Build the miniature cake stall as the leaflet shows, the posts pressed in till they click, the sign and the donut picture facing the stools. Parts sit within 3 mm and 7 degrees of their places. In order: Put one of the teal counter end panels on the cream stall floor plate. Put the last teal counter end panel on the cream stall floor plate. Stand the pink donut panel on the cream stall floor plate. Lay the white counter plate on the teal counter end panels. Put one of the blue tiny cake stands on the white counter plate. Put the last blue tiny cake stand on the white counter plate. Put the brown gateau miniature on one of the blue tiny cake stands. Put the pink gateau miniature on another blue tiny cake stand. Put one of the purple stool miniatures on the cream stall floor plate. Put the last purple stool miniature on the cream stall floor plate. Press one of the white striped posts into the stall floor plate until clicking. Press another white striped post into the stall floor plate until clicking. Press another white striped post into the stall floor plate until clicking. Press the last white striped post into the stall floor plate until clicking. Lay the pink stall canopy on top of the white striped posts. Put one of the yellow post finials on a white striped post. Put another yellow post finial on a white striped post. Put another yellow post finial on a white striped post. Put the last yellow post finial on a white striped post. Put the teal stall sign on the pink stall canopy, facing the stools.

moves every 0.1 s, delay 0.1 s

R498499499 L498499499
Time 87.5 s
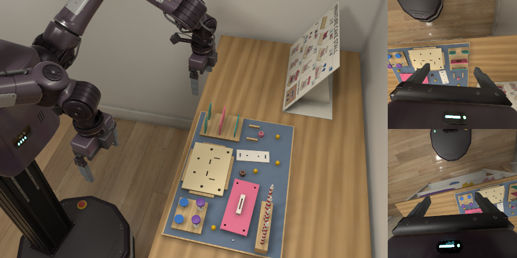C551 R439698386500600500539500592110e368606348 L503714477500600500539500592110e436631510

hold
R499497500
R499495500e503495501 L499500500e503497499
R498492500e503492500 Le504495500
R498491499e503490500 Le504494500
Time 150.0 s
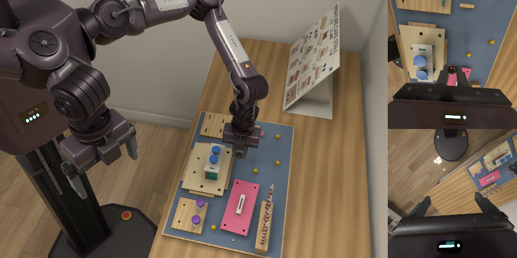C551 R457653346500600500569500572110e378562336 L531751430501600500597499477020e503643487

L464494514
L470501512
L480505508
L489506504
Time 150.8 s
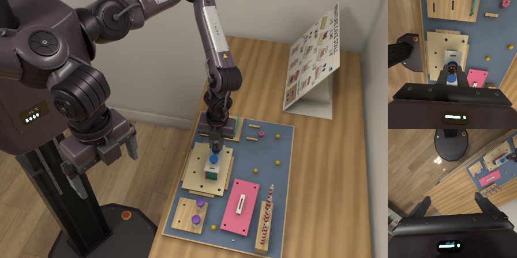C551 R457653346500600500569500572110e378562336 L514750437500600500597500477020e498635493

hold
L499501500
L499504500
L499504500
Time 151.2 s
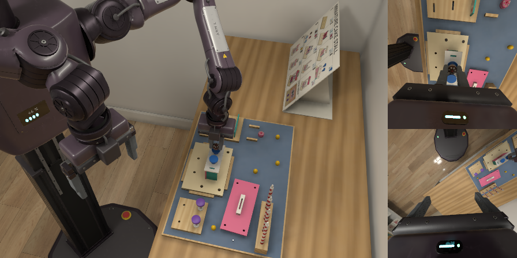C551 R457653346500600500569500572110e378562336 L514751437500600500597499477020e498635493

L499503500500500500512
hold
hold
hold
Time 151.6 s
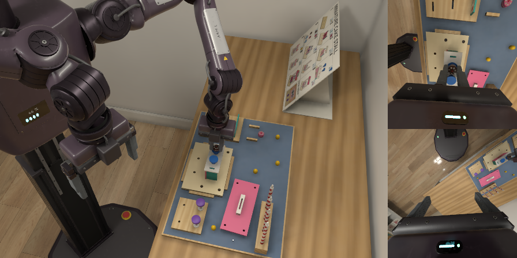C551 R457653346500600500569500572110e378562336 L514752437500600500597500476020e499636493

hold
hold
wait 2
L498493500
L498486500
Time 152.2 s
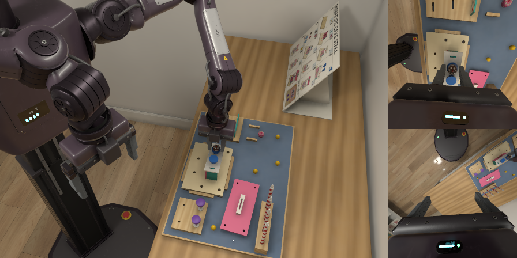C551 R457653346500600500569500572110e378562336 L514752437500600500597500476032e499636493

L499484500
L500485501
L506487505
L512490510
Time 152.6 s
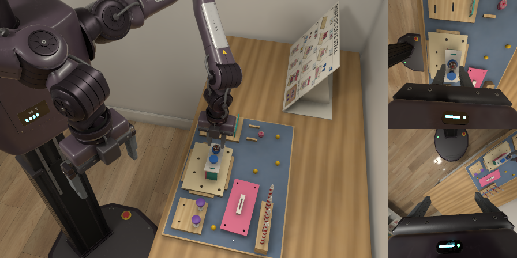C551 R457653346500600500569500572110e378562336 L514747437500600500597500477032e497632495

L522495518
L530500525
L534508528
L536515529
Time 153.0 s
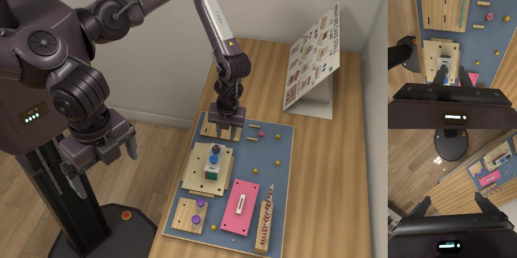C551 R457653346500600500569500572110e378562336 L524744444500600500597500476032e496629496

L536519530
L537520530
L537520530
L535520528
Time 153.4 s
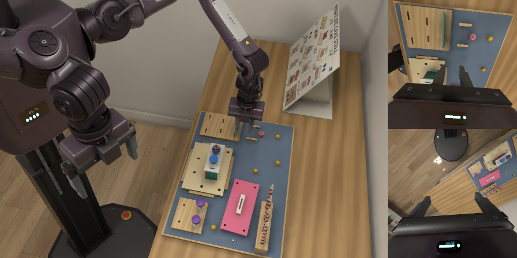C551 R457653346500600500569500572110e378562336 L540753457500600500597500476032e498633494

L532520526
L526520522
L517520515e509521484
L509519507
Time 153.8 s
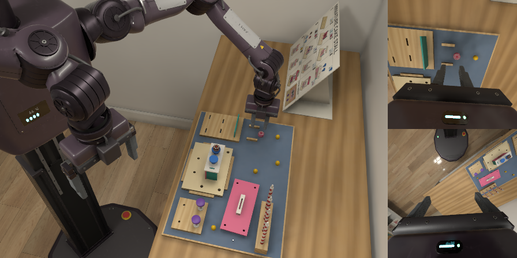C551 R457653346500600500569500572110e378562336 L555762469500600499597500476032e501643489

L504514502
L498510502
L498504500
L498500500
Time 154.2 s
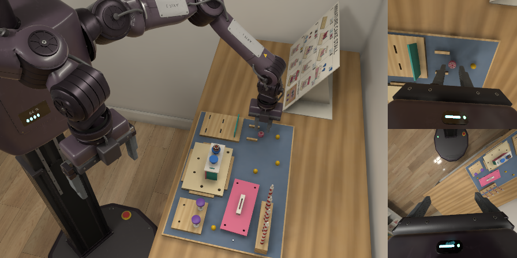C551 R457653346500600500569500572110e377562336 L558770471500600500597500476032e503649484

hold
hold
L499507499
L499515499
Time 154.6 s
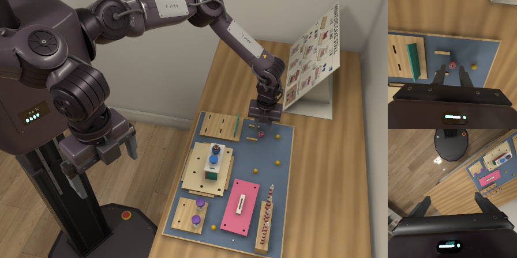C551 R457653346500600500569500572110e378562336 L558770471500600500597500476032e503649484

L498515499
L499510500
L498505500
L498501500
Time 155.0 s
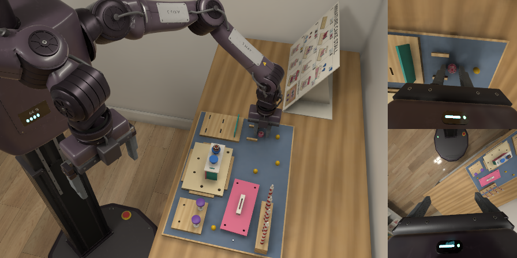C551 R457653346500600500569500572110e378562336 L558776471500600500597500476032e504654481

hold
L499498500500500500468
hold
L498499500
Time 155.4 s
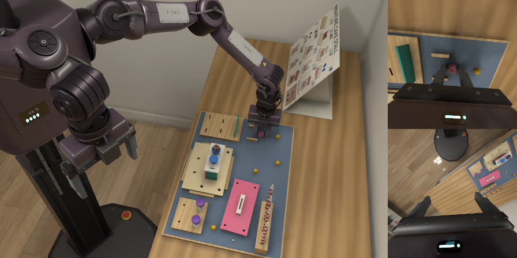C551 R457653346500600500569500572110e378562336 L558776471500600500597500476031e504654481

hold
hold
hold
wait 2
L499493500
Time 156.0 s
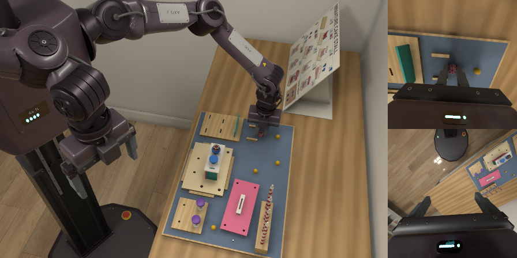C551 R457653346500600500569500572110e378562336 L558777471500600500597500476020e504654481

L499487500
L497480499
L494476496
L488474490
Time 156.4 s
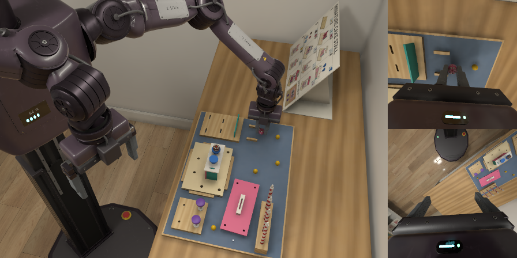C551 R457653346500600500569500572110e378562336 L557770470500600500597500477020e503651484

L482473484
L475473477
L469474472
L467475470
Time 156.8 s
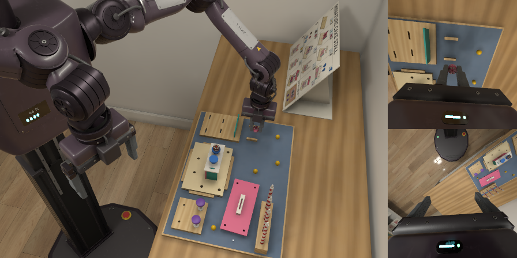C551 R457653346500600500569500572110e378562336 L549759462500600500597500476020e501641490

L467475470
L466475470
L466476469
L466480469
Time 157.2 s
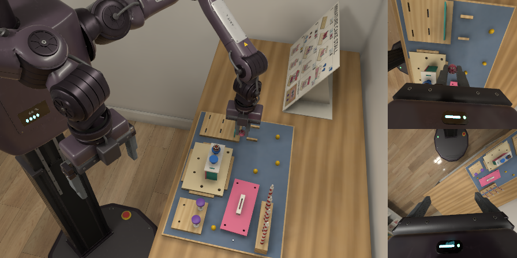C551 R457653346500600500569500572110e378562336 L535748449501600500597499477020e498633494

L466486469
L466492469
L467497470
L472502473
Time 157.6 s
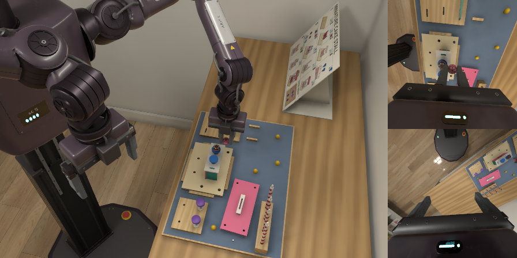C551 R457653346500600500569500572110e378562336 L520743435500600500597500476020e498633494

L477506479
L484511487
L491515494
L496513498
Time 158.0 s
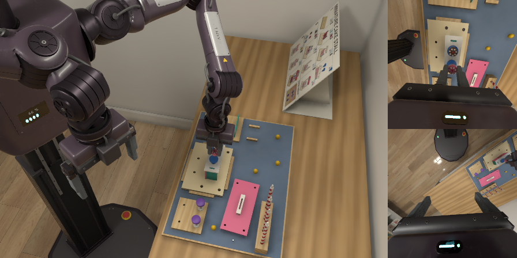C551 R457653346500600500569500572110e378562336 L512747427500600500597500476020e501639491

L498508499
L499503500
hold
hold
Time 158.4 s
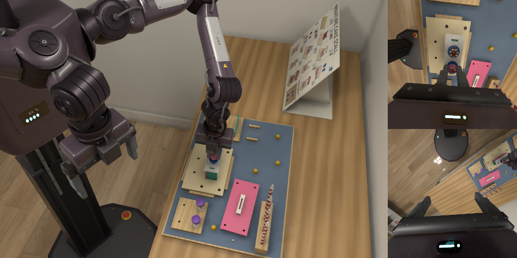C551 R457653346500600500569500572110e378562336 L512750427500600500597500476020e501642489

L498502500
L499504500
L499504500
L498503500500500500512
L498501500
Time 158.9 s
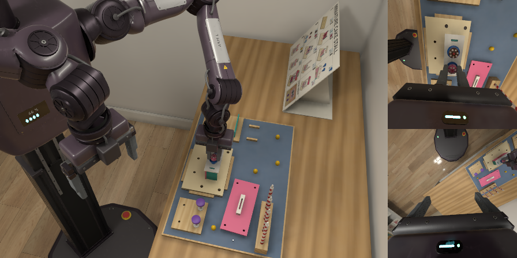C551 R457653346500600500569500572110e378562336 L512752427500600500597500477020e501642489

hold
hold
hold
hold
L499494500
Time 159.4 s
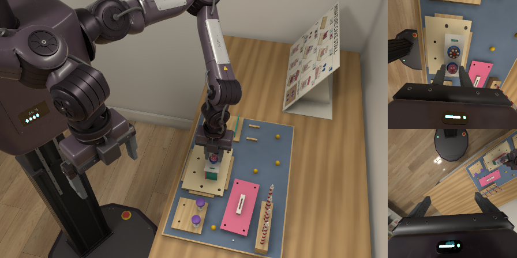C551 R457653346500600500569500572110e378562336 L512752427500600500597500477032e502643489

L498488500
L498485500
L499485499
L498487496
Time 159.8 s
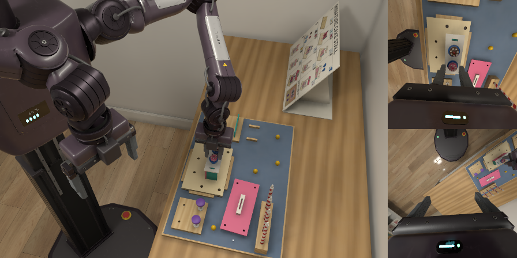C551 R457653346500600500569500572110e378562336 L511749427500600500597500477032e501641490

L496491490
L492495480
L489499471500500500505e511519480
L487506465e513525472
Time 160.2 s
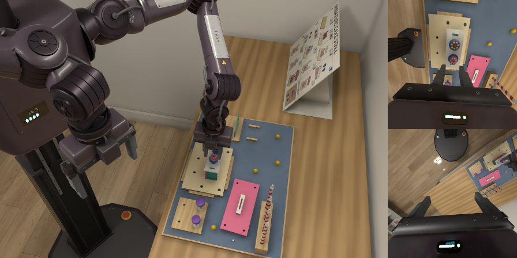C551 R457653346500600500569500572110e378562336 L509745420500600500597500477032e504644486

L486512461
L485516460
L486517462
L488517468
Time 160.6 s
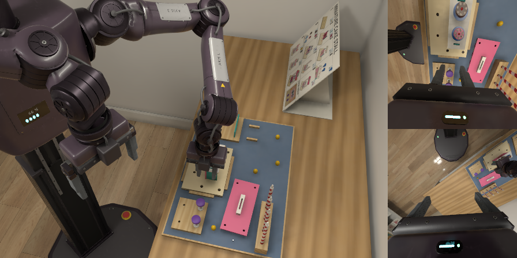C551 R457653346500600500569500572110e378562336 L505750405500600500597500477037e507654475

L490517475
L493518484
L496517493
L498512498
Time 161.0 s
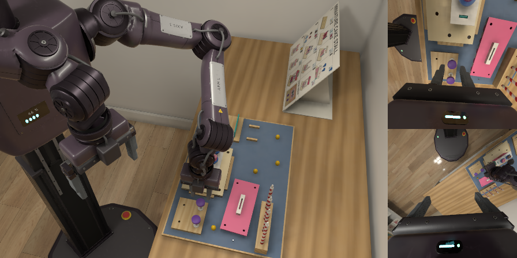C551 R457653346500600500569500572110e378562336 L501758394500600500597500477037e508664464

L498507500
L498503500
hold
hold
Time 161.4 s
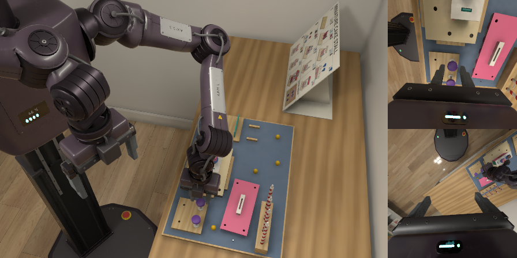C551 R457653346500600500569500572110e378562336 L501762393500600500597500477037e507666463

L499506500
L499512500
L499512500
L499509500
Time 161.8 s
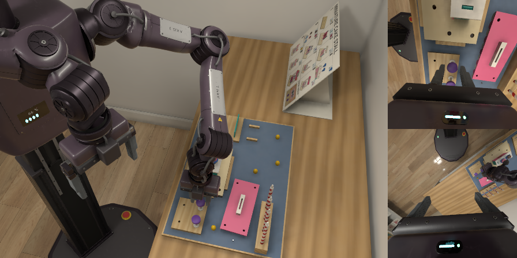C551 R457653346500600500569500572110e378562336 L501765393500600500597500477037e507667462

hold
L498501500
hold
L499499500500500500463
hold
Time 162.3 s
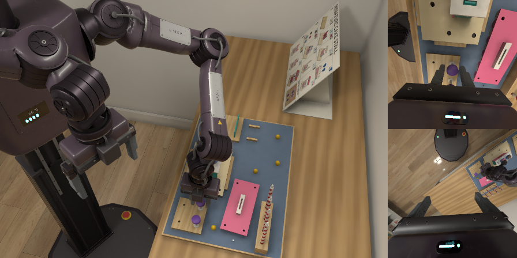C551 R457653346500600500569500572110e378562336 L501767393500600500597500476037e506668462

hold
hold
hold
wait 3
L499494500
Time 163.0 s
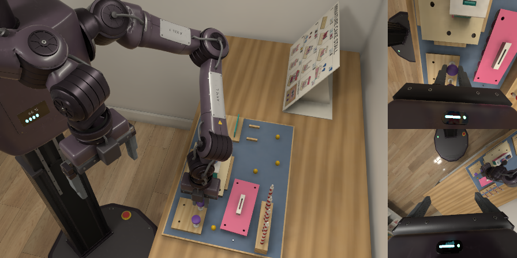C551 R457653346500600500569500572110e378562336 L501767393500600500597500477026e506668462

L499487500
L498479501
L498474502
L499471508
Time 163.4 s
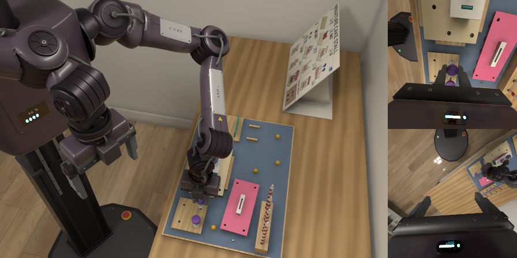C551 R457653346500600500569500572110e378562336 L501762393500600499597500476026e507666463

L498471515
L497472526
L497473535
L498479542
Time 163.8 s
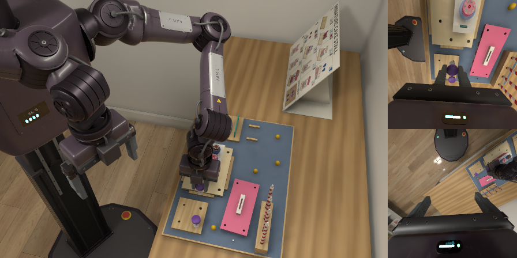C551 R457653346500600500569500572110e378562336 L500750400500600499597500477026e508659470

L497486544
L497493544
L497500544
L498508544
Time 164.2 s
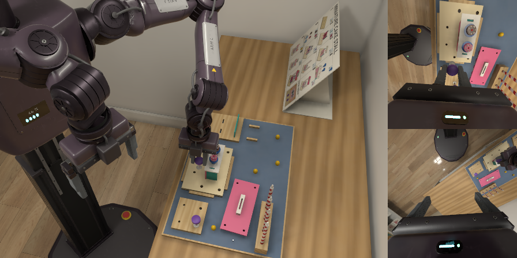C551 R457653346500600500569500572110e378562336 L500743419500600500597500477026e503644487

L498515542
L498522537
L498526530
L498528518
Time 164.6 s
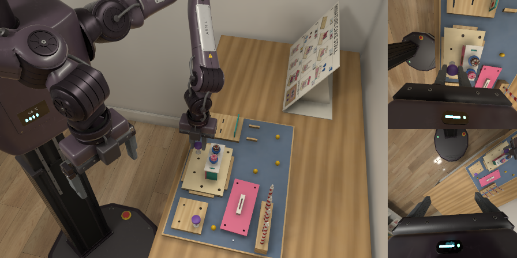C551 R457653346500600500569500572110e378562336 L499752439500600500597500476026e497632495

L499527509
L499520503
L498512501
L498505500
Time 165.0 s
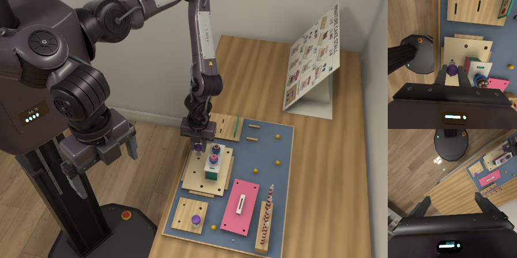C551 R457653346500600500569500572110e378562336 L499761443499600500597500476026e498636494

L498501500
hold
hold
L499501500
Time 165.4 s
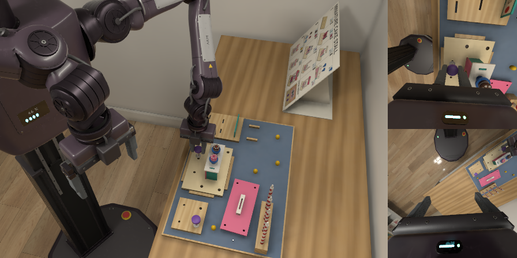C551 R457653346500600500569500572110e378562336 L499763443500600500597500477026e498637494

L499503500
L499503500
L499503500
L499503500
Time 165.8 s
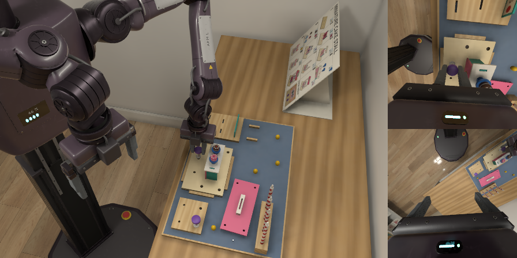C551 R457653346500600500569500572110e378562336 L499764443500600500597500476026e498638493

L498503500
hold
hold
hold
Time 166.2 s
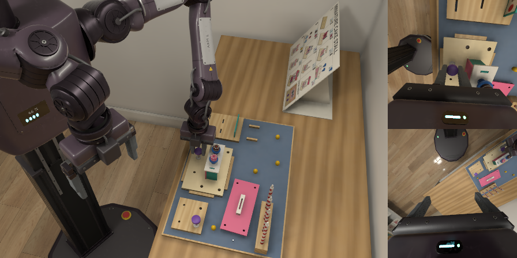C551 R457653346500600500569500572110e378562336 L499766443500600500597500476026e498639493

L499501500
L499503500
L499503500
L499501500500500500512
L499500500
